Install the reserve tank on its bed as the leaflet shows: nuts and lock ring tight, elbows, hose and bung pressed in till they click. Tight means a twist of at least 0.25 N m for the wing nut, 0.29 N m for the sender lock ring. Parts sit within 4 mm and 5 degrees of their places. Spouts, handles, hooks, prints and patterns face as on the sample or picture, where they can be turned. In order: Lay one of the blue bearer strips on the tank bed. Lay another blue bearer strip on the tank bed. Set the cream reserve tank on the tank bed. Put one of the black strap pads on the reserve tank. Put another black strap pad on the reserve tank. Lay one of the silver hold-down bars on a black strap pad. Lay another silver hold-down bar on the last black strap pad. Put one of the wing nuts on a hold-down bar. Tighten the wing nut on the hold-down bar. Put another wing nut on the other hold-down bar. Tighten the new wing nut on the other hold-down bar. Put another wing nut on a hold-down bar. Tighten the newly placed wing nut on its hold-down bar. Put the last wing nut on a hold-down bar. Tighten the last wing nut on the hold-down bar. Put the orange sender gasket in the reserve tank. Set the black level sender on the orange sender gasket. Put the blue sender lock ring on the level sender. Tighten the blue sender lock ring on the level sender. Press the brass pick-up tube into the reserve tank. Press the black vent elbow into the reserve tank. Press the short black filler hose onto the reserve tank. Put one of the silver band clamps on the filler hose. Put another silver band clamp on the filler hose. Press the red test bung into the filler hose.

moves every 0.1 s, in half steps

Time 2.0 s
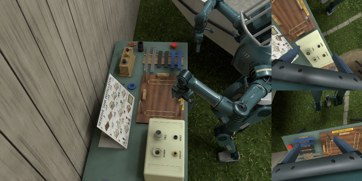C551 R585818603499600501493500400110e621775667 L543804469500600500566500425110e604772432

hold
hold
R500504500 L498506501
R500516500e500516500 L500518500e500516500
R500534500e500534500 L500534500e500532500
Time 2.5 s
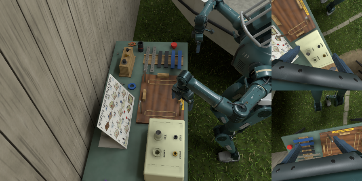C551 R585820603499600501493500400110e621777667 L544806469500600500566500425110e604774432

R500546500e500544500 L500546500e500542500
R500550500e500546500 L498550501e500546500
R500552500e500548500 L500550500e500548500
R500548500e500546500 L500546500e500546500
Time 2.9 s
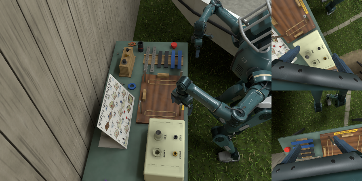C551 R585831602499600501493500400110e621787667 L543817469500600500566500425110e604783432

R500544500e500544500 L500544500e500544500
R500540500e500544500 L500542500e500544500
R500540500e500544500 L500540500e498542501
R500532500e500538500 L500532500e500538503
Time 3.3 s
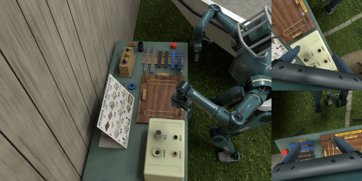C551 R585840602499600501493500400110e621796667 L543826469500600500566500425110e604793432

R500516500e500522500 L500516500e500522503
hold
hold
R500502500
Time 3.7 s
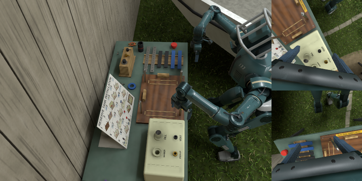C551 R585841603499600500493500400110e621799667 L543827469500600500566500425110e604796432

L500502500
hold
B504502499
B514508497
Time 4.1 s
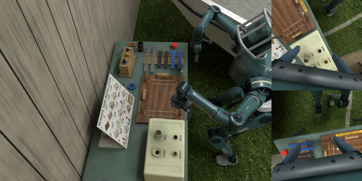C551 R584841602499600500493500400110e621799666 L543827469500600500566500425110e603796432

B527515495
B539521494
B548526492
B552529491
